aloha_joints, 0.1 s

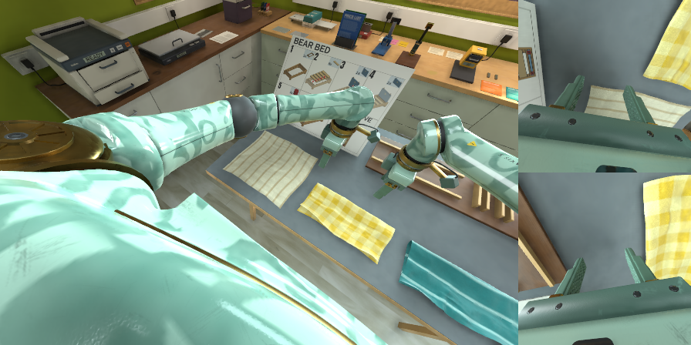R joints 81 14 -93 64 -127 94 114, 544 -91 58, 0 0 -100, -100 2 0, 65. L joints 68 12 -70 63 98 -111 -8, 546 92 58, -1 1 -100, -100 0 1, 65. Torso joints 420. Base. Head 37 56. Camera 98 41 545, 44 34 -83, 60 -80 0
[1.192, 0.215, -1.214, 1.102, 1.704, -1.944, -0.136, 0.59, 1.405, 0.247, -1.628, 1.114, -2.219, 1.647, 1.982, 0.60, 0.420, 0.000, 0.000, 0.000, 0.649, 0.981]

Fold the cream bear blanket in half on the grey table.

[1.191, 0.215, -1.212, 1.098, 1.704, -1.942, -0.141, 0.59, 1.405, 0.242, -1.629, 1.107, -2.219, 1.648, 1.980, 0.60, 0.420, 0.000, 0.040, 0.000, 0.649, 0.981]
